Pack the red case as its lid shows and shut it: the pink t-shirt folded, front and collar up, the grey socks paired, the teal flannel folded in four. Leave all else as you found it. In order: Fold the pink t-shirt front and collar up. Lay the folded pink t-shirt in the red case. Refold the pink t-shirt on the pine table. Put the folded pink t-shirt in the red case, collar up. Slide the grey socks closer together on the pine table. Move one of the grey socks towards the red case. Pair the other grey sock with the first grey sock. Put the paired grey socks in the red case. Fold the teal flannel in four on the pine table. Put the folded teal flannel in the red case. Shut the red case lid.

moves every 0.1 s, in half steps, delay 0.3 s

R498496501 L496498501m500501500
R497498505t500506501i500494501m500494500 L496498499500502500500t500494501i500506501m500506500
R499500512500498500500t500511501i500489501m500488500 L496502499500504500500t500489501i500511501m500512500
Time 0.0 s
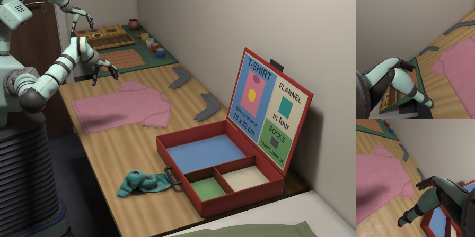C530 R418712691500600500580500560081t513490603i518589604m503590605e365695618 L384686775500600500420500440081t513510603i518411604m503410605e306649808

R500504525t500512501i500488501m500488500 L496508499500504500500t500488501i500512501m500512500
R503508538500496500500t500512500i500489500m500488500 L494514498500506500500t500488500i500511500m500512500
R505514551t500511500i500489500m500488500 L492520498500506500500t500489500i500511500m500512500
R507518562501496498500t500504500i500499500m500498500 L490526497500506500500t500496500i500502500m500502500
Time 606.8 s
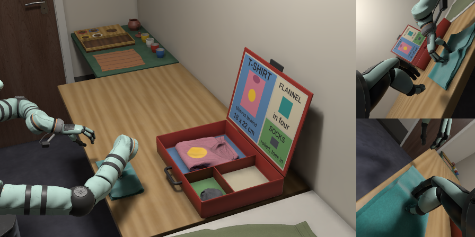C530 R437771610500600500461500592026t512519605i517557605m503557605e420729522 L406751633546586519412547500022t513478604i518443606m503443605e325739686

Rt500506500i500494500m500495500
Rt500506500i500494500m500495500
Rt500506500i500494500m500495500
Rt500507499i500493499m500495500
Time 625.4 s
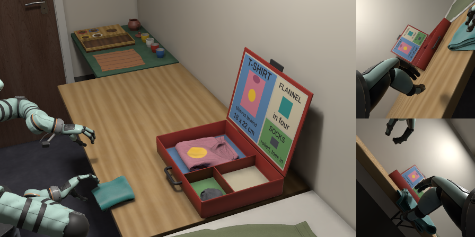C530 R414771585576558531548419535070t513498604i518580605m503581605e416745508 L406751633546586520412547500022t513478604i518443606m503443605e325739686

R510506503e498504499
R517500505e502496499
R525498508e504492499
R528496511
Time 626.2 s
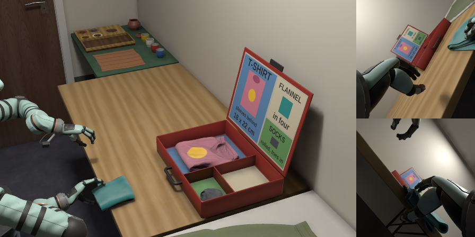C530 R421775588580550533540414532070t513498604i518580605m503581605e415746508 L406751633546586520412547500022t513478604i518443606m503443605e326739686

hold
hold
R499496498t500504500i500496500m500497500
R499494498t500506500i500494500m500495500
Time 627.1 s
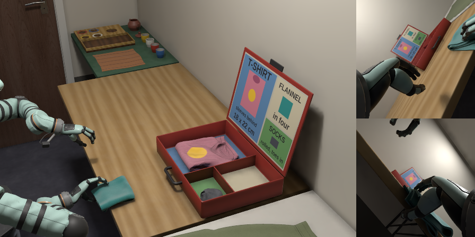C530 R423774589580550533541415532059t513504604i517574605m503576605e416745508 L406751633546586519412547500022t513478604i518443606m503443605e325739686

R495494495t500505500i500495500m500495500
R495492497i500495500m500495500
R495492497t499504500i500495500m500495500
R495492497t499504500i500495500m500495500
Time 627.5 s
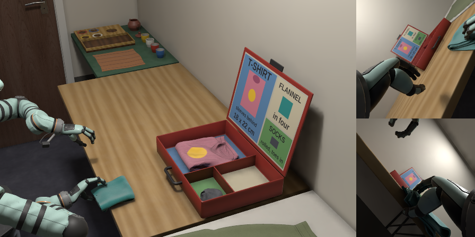C530 R422774588580550533541415532046t513510604i517568605m503570605e416745507 L406751633546586519412547500022t513478604i518443606m503443605e325739686

R493492496t500504500i500495500m500495500
R493494496t500504500i500495500m500495500
R495494497t500504500i500495500m500495500
R495494497t500504500i500495500m500495500
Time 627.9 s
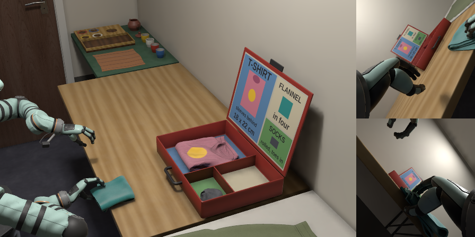C530 R421772587580550533541415532035t512515604i517562605m503564605e416745507 L406751633546586519412547500022t513478604i518443606m503443605e325739686

R493494496t500504500i500495500m500495500
R493496496t500504500i500495500m500495500
R495496495t500504500i500495500m500495500
R495496497t500504500i500495500m500495500
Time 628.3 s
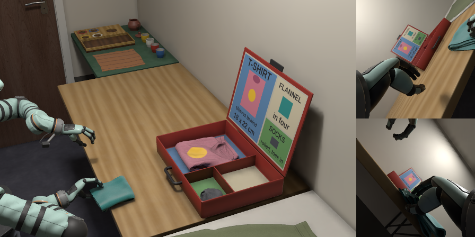C530 R420772587580550533541415532025t513519604i517556605m503557605e415745506 L406751633546586519412547500022t513478604i518443606m503443605e325739686

R495496497t500504500i500494500m500495500e501498504
R495498497t500504500i500494500m500495500e501498504
R495498497t500505500i500493500m500495500e499500502
R495498497t500505500i500493499m500494500e498502501
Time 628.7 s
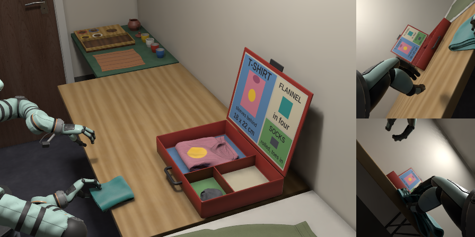C530 R419771586580550533541414532015t513524604i517551606m503551605e415746506 L406751633546586520412547500022t513478604i518443606m503443605e326739686

R495500497t500506500i500491498m500494500e498502501
R495500497t500507499m500493499e498502501
R497500497t500503499i500493498m500492499
Rt501513496i499491497m500494497
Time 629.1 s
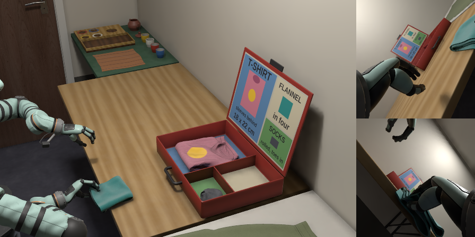C530 R418772586580550533541414532007t512526605i518546606m503546606e415746506 L406751633546586520412547500022t513478604i518443606m503443605e325739686

R499498498t503528489i498482492m501490494
Rt505541479i496475486m502487491
Rt506543476i497473484m502485491
hold
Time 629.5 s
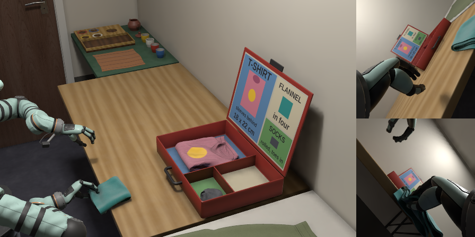C530 R418772585580550533541414532004t512526605i518542606m503543606e415747506 L406751633546586519412547500022t513478604i518443606m503443605e325739686

Rm502485491
Ri496473483
hold
Rm501484490
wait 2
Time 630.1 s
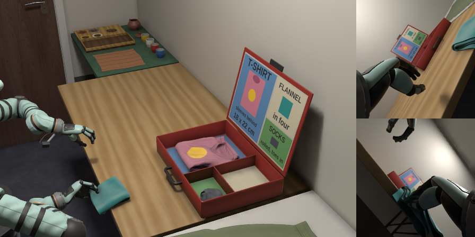C530 R418772585580550533541414532002t512528605i518542605m504543606e415747506 L406751633546586520412547500022t513478604i518443606m503443605e325739686

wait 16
Rm501484490
hold
hold
hold
hold
hold
hold
R500492500501502498500
R499488502501504496500
R499484502501504496500e494512498
R501480502501504498500e495512497
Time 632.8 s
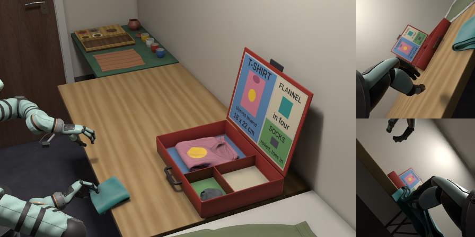C530 R418772585580550533540414532002t511528605i518542605m503543606e415747506 L406751633546586520412547500022t513478604i518443606m503443605e325739686

R503480505503506497500e497508503
R502486507503506497500
R502490507501506498500
R502494509501508498500
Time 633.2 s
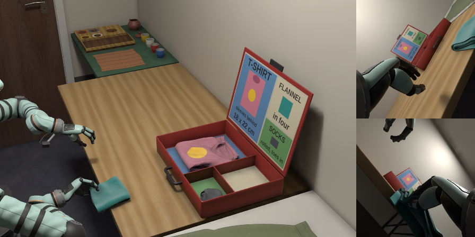C530 R418769586582548531540413530001t511528605i518542605m503543606e413749506 L406751633546586519412547500022t513478604i518443606m503443605e326739686

R501496511500510500500
R503496513500510500500
R505496514500510500500
R505496514500510500500
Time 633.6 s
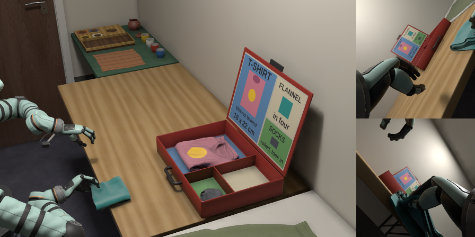C530 R419768588584547526540413527001t511528605i518542605m503543606e412753509 L406751633546586520412547500022t513478604i518443606m503443605e326739686

R503496513500510500500
R501496513501508498500
R500496508501506498500
R501498504500506500500
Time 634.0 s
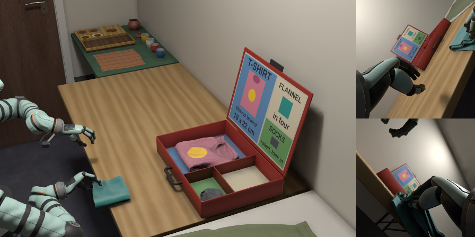C530 R421767591586547519543413524001t511528605i518541605m503543606e409756513 L406751633546586520412547500022t513478604i518443606m503443605e326739686

hold
R498496499
hold
hold
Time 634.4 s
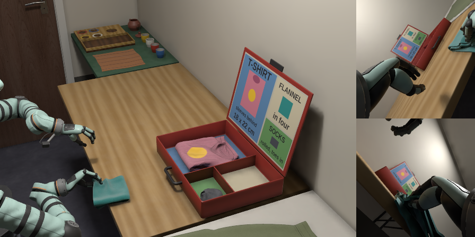C530 R421767593587547515544413522001t511528605i518541605m503543606e407758516 L406751633546586519412547500022t513478604i518443606m503443605e326739686

R501492496499500502500
R501486496498500506500
R502478494497500510500
R504472493499500510500
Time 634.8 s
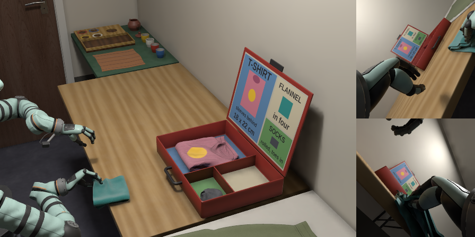C530 R421767593587548515544413522001t511528605i518541605m503543606e408758516 L406751633546586519412547500022t513478604i518443606m503443605e326739686

R504468491499498510500e514480493
R506464491497498510500i496474484e516478494
R506466491497500512500e510484494
R506470493499500512500
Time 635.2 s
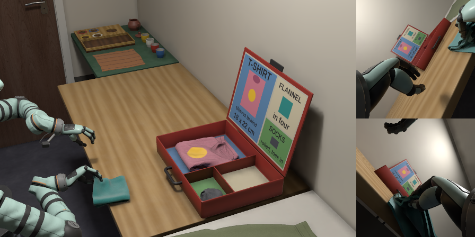C530 R422762592583554515550417523001t511528605i518541605m503543606e409756514 L406751633546586519412547500022t513478604i518443606m503443605e325739686

R503474495499500512500
R503482497497500510500
R506490502498502506500
R507496504499508502500
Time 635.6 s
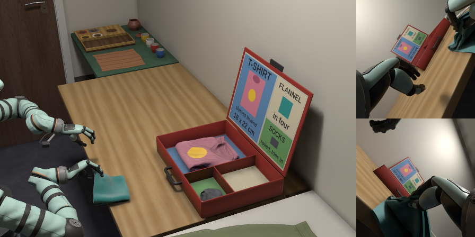C530 R423756590577562514558422525001t511528605i518541605m503543606e411754513 L406751633546586520412547500022t513478604i518443606m503443605e325739686

R508498508500510500500
R509496513500508500500
R509496513500508500500
R507498512500510500500t508542476
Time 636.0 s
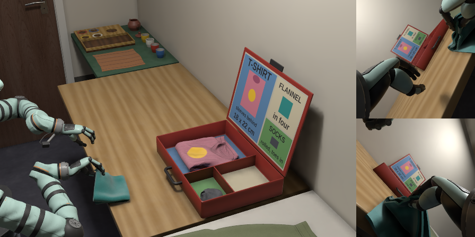C530 R425755591576564510561424523001t510528605i518541605m503543606e410755515 L406751633546586520412547500022t513478604i518443606m503443605e325739686

R503498511500510500500
R502496509501508498500
R501496504
hold
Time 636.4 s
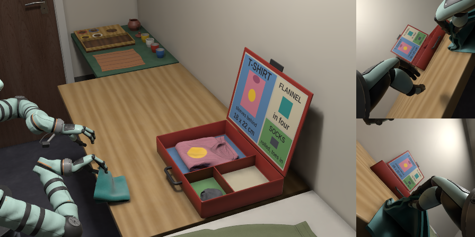C530 R427755594576565504563424518001t510528605i518541605m503543606e407757520 L406751633546586520412547500022t513478604i518443606m503443605e325739686

hold
R494500500501500498500
R489506503502498494500
R484510506500498492500
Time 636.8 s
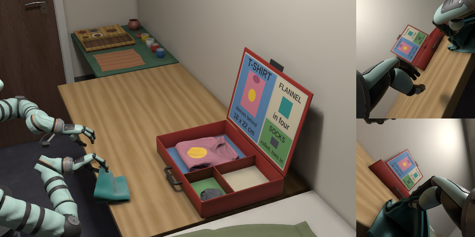C530 R428755595577564503563424517001t510528605i518541605m503543606e407758522 L406751633546586519412547500022t513478604i518443606m503443605e325739686

R480514507500498492500
R480516505501498490500
R481516503501498490500
R483516502502498492500
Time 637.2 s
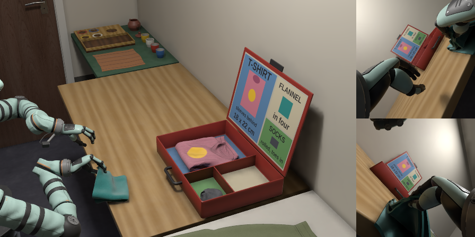C530 R425758597580560504558421518001t510528605i518541605m503543606e405759523 L406751633546586519412547500022t513478604i518443606m503443605e325739686

R486516498502498492500
R488516497500498492500
R488518497500498494500
R488516497502498494500
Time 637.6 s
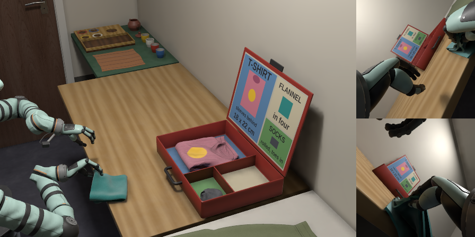C530 R421762598584554506552416518001t510528605i518541605m503543606e404761523 L406751633546586519412547500022t513478604i518443606m503443605e325739686

R488512497502498494500e491510494
R490508497500498494500e491510494
R495506497500498494500e495506495
hold
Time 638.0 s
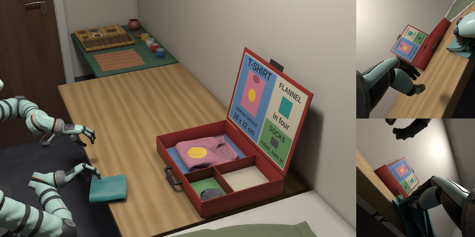C530 R419766597587549507547414518001t510528605i518541605m503543606e402763522 L406751633546586519412547500022t513478604i518443606m503443605e325739686

hold
R498496499
hold
hold
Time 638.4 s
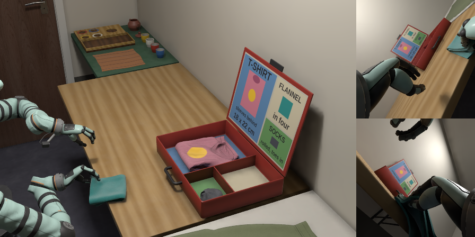C530 R418767597588547508545413519001t510528605i518541605m503543606e401764522 L406751633546586519412547500022t513478604i518443606m503443605e325739686

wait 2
R501498498
R502498499500498500500
R507498498
R511498499500498500500
R513500499500496500500
R513500497
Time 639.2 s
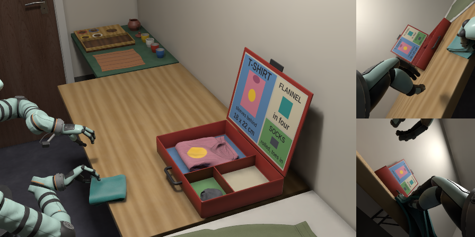C530 R419767597588547509545413519001t510528605i518541605m503543606e402764521 L406751633546586519412547500022t513478604i518443606m503443605e325739686

R513500497500498500500
R513500499500498500500
R513500499500496500500
R511500499
